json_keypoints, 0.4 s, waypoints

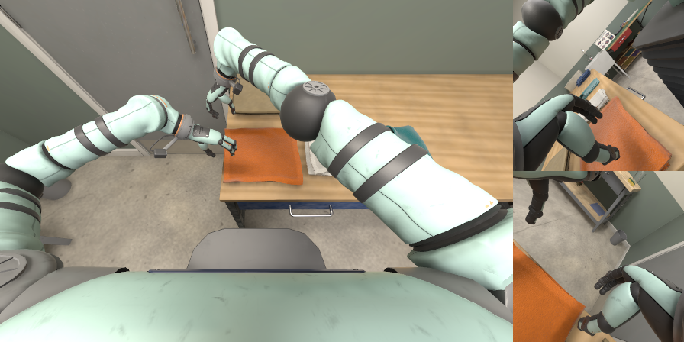R 558 113 943, 0 -25 -97, 0 97 -25, 49, tips 12 8 105, 18 70 106, 3 70 105. L 393 105 944, 0 -25 -97, 0 97 -25, 50, tips 12 -8 105, 18 -70 106, 3 -71 105. Base. Head 0 57. Camera 111 2 1379, 46 0 -89, 0 -100 0
{"right": {"points": [558.1, 142.3, 1059.2, 558.2, 78.9, 951.5, 558.4, 146.2, 934.3], "thumb": [12.1, 8.3, 104.6], "index": [17.9, 70.5, 105.5], "middle": [3.5, 70.4, 105.4]}, "left": {"points": [392.3, 134.2, 1060.5, 392.7, 138.5, 935.6, 392.5, 70.5, 952.9], "thumb": [12.2, -7.8, 104.6], "index": [17.5, -70.2, 105.6], "middle": [3.3, -70.7, 105.4]}, "base": [0.0, 0.0, 0.000], "head": [0.001, 1.000]}

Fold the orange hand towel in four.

{"right": {"points": [559.1, 142.3, 979.9, 559.1, 79.0, 872.1, 559.0, 146.8, 854.9], "thumb": [12.2, 8.1, 104.6], "index": [17.8, 70.6, 105.5], "middle": [3.5, 71.1, 105.4]}, "left": {"points": [393.3, 133.6, 979.4, 393.1, 137.8, 854.4, 392.9, 69.8, 871.8], "thumb": [12.3, -7.6, 104.6], "index": [17.5, -70.1, 105.6], "middle": [3.4, -70.3, 105.4]}, "base": [0.1, 0.1, 0.000], "head": [-0.002, 0.999]}
